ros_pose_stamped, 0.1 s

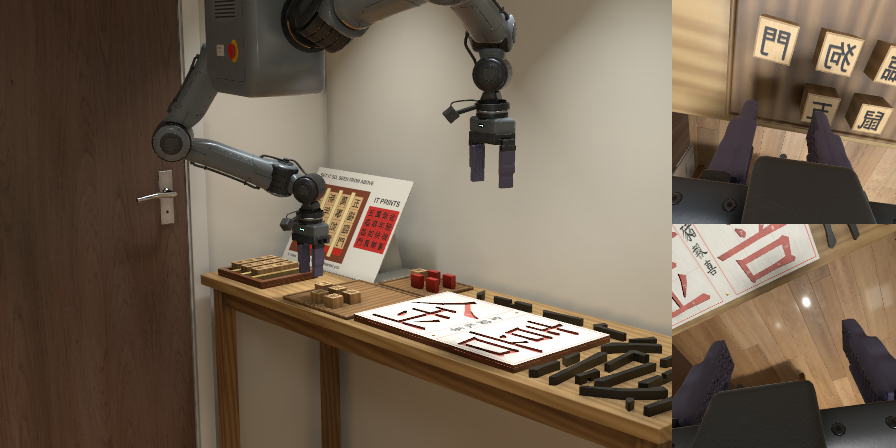R 325 -399 382, 0 0 -100, 0 -100 0, 94. L 183 210 81, 0 0 -100, 26 -97 0, 44. Base. Camera -797 -2146 692, 40 90 -19, 91 -41 -2
right_pose: {position: {x: 0.3246, y: -0.3987, z: 0.3817}, orientation: {x: 1.000, y: 0.000, z: 0.000, w: 0.001}}
right_gripper: {position: 0.0940}
left_pose: {position: {x: 0.1830, y: 0.2099, z: 0.0812}, orientation: {x: -0.991, y: -0.131, z: 0.000, w: 0.001}}
left_gripper: {position: 0.0439}
base: {forward: 0.0000, left: 0.0000, turn_left: 0.000}

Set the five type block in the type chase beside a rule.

right_pose: {position: {x: 0.3246, y: -0.3986, z: 0.3817}, orientation: {x: 1.000, y: 0.000, z: 0.000, w: 0.000}}
left_pose: {position: {x: 0.1879, y: 0.1777, z: 0.0720}, orientation: {x: -0.991, y: -0.134, z: 0.000, w: 0.001}}
